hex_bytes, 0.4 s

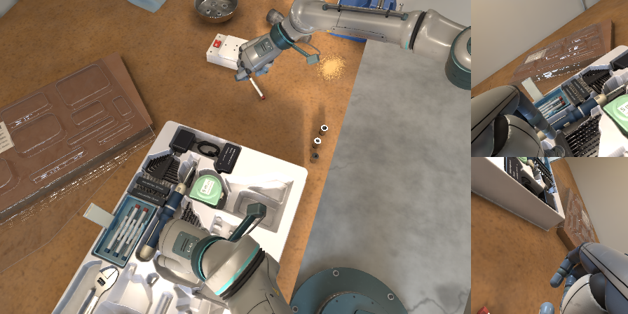R 29 660 567, -18 96 22, -88 -6 -47, 7, tips 17 29 103, 18 65 103, 6 36 85, -8 31 77, -18 32 69. L -95 585 120, -3 99 15, 93 8 -36, 0, tips 15 -35 122, 16 -60 122, 6 -36 87, -9 -32 78, -18 -32 70. Camera 738, -2 90 44, 100 2 0

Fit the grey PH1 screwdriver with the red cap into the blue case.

78D6E99928BF7B4851E747FF7F08107F483B81D8017FE8157F580180F800800800800800800800800800FFF800800800800800800800800800800800800800800800
